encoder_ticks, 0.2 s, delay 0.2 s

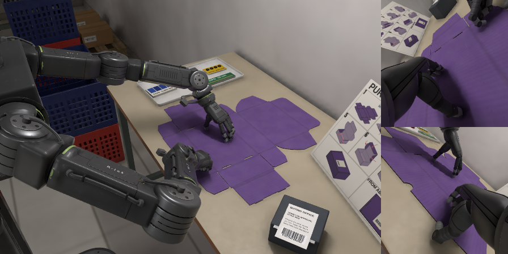R joints 64 44 -99 106 21 -39 75, 504 -87 2, 6 19 -98, 93 36 13, 30, tips 14 10 91, 13 68 91, 5 36 62, -8 33 56, -18 33 50. L joints 70 5 -86 24 118 -52 -69, 649 34 13, 2 -3 -100, -32 95 -3, 81, tips 13 10 102, 18 -89 104, 3 -89 105, -11 -90 102, -24 -88 86. Torso joints 723. Base. Camera 126 -819 802, 35 72 -60, 89 -46 -3
2773,2553,921,3249,2286,1608,2906,30,14,10,91,13,68,91,5,36,62,-8,33,56,-18,33,50,2841,2101,1065,2326,3385,1460,1259,81,13,10,102,18,-89,104,3,-89,105,-11,-90,102,-24,-88,86,723,0,0,2048

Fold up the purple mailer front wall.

2769,2547,923,3234,2279,1617,2906,13,9,17,89,13,68,91,5,36,62,-9,33,56,-18,33,50,2833,2066,1071,2254,3392,1439,1224,72,18,7,104,18,-89,104,6,-75,107,-11,-90,102,-24,-88,86,722,0,0,2048
